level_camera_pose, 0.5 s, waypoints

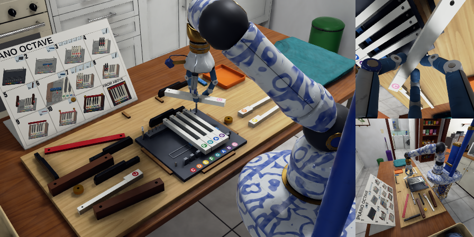R 54 648 1010, -1 100 -4, 34 4 94, 24, tips 0 -24 147, 14 10 145, -16 10 146. Base. Camera 765, -1 59 81, 100 2 0
R513662502499600496534504594024t500500500i500500500m500500500 B500500500

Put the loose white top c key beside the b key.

R524668488501600493577503564009t500510496i500494499m501494498
